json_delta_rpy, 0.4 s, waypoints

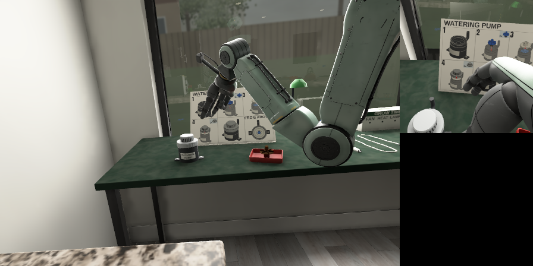R 575 -64 983, 49 17 -85, 33 -95 0, 89, tips 19 3 149, 30 109 150, 8 113 150, -13 49 80. Base. Camera 83 564 1104, 63 -73 -25, -77 -63 -9

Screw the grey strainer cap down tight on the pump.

{"arm": {"position": {"x": -35.7, "y": -12.5, "z": 18.8}, "rotation": {"roll": 3.3, "pitch": -9.8, "yaw": -0.2}, "grip": 0.79, "thumb": {"thumb_x": 0.2, "thumb_y": -0.8, "thumb_z": 0.0}, "index": {"index_x": -0.1, "index_y": 0.5, "index_z": 0.0}, "middle": {"middle_x": 0.0, "middle_y": -1.6, "middle_z": 0.0}, "ring": {"ring_x": 0.0, "ring_y": 0.1, "ring_z": -1.7}}, "base": {"forward": 0.8, "left": 0.0, "turn_left": 0.0}}
